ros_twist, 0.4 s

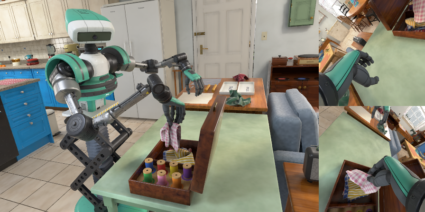R 514 -151 188, -1 0 -100, 31 95 0, 0, tips 15 38 125, 22 51 126, 4 49 125, -13 47 122, -28 49 109. L 518 231 209, 0 0 -100, -87 50 0, 48, tips 15 -16 124, 21 -78 125, 4 -78 125, -13 -79 122, -27 -80 109. Base. Camera 811 -987 564, -37 87 -32, 93 36 -9

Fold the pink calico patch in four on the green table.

right_twist: {linear: {x: -0.051, y: 0.001, z: 0.022}, angular: {x: -0.06, y: 0.10, z: -0.52}}
right_gripper: {position: 0.000}
right_thumb: {thumb_x: 0.000, thumb_y: 0.000, thumb_z: 0.000}
right_index: {index_x: 0.000, index_y: 0.000, index_z: 0.000}
right_middle: {middle_x: 0.000, middle_y: 0.000, middle_z: 0.000}
right_ring: {ring_x: 0.000, ring_y: 0.000, ring_z: 0.000}
right_little: {little_x: 0.000, little_y: 0.000, little_z: 0.000}
left_twist: {linear: {x: 0.000, y: 0.000, z: 0.000}, angular: {x: 0.00, y: 0.00, z: 0.00}}
left_gripper: {position: 0.048}
left_thumb: {thumb_x: 0.000, thumb_y: 0.000, thumb_z: 0.000}
left_index: {index_x: 0.000, index_y: 0.000, index_z: 0.000}
left_middle: {middle_x: 0.000, middle_y: 0.000, middle_z: 0.000}
left_ring: {ring_x: 0.000, ring_y: 0.000, ring_z: 0.000}
left_little: {little_x: 0.000, little_y: 0.000, little_z: 0.000}
cmd_vel: {linear: {x: 0.000, y: 0.000}, angular: {z: 0.000}}
